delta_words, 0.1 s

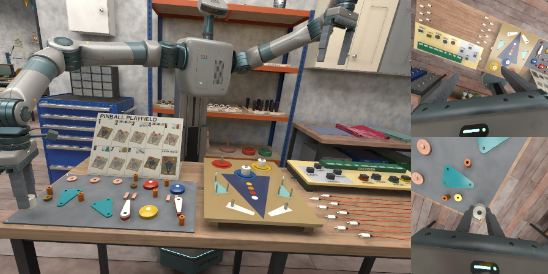R -498 395 518, 0 100 -1, 32 0 -95, 36. L 481 -81 838, 0 100 0, -87 0 -49, 128. Base. Camera 452, 2 30 95, 100 -7 0

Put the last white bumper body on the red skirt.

R right 29 up 49 away 18 tipaway 0 close 35 L right 0 tipaway 0 B500500500
